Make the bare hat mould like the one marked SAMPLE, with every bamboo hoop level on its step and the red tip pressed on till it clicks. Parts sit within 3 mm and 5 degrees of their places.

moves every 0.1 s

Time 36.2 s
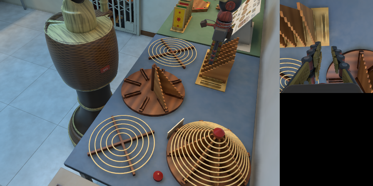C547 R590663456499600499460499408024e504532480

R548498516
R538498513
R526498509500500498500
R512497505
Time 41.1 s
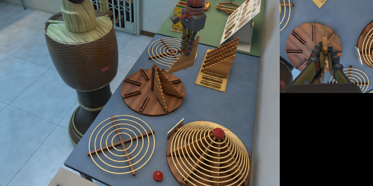C547 R546639436501600501547500412005e473507476

R445499476499476501500
R446499475499476501500
R446499476500477501500
R446499476500477501500
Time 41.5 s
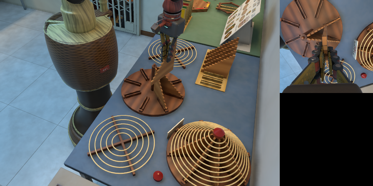C547 R525639426500600501573500432005e461503474

R448501477499477501500
R452505478499479501500
R461518483499483501500
R472532490500487501500
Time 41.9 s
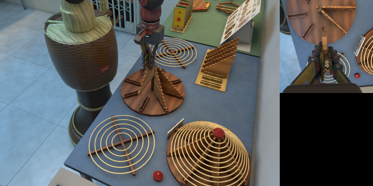C547 R507644418500600500589500455005e453501472

R486542501500492501500
R498543510
R505542517499499500500
R507540519
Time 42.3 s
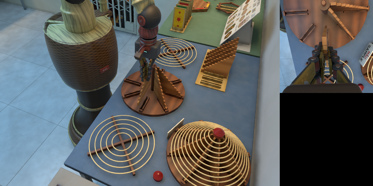C547 R506662422499600500591501460005e460508466

R505533517
R504524512
R501512506
R500503502
